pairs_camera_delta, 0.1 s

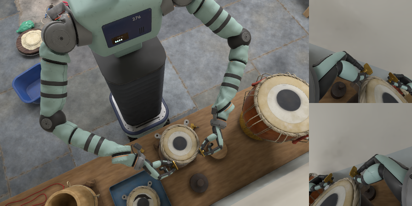R 69 244 822, 93 -19 33, 30 89 -35, 0, tips 13 32 104, 13 51 106, 5 37 54. L 193 192 841, -81 59 2, -56 -77 31, 0, tips 13 -30 104, 13 -49 106, 5 -37 55. Base. Camera 1851, 0 -36 -93

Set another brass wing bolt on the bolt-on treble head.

R: position x=-2 y=+3 z=+2 rotation rx=+0.1 ry=-2.5 rz=-5.0 thumb thumb_x=+1 thumb_y=+11 thumb_z=-3 index index_x=+1 index_y=-12 index_z=-4 middle middle_x=+0 middle_y=+1 middle_z=-1 | L: position x=+8 y=-2 z=+4 rotation rx=+0.6 ry=+2.2 rz=+5.6 grip=-1 thumb thumb_x=+2 thumb_y=-11 thumb_z=-4 index index_x=+2 index_y=+12 index_z=-5 middle middle_x=+0 middle_y=+0 middle_z=-1 | base forward=+0 left=+0 turn_left=+0.0
